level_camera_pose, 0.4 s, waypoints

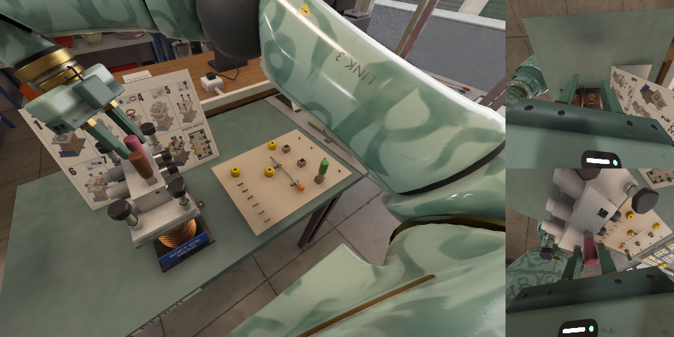R -221 242 260, 37 93 -7, 19 0 98, 30. L -478 249 154, 1 100 0, -30 1 95, 41. Base. Camera 520, 0 76 65, 100 0 0
R445560315537593493519500598030 L380562289501600500470501595041 B500500500

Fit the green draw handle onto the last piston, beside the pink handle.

R445558315537593493519500598030
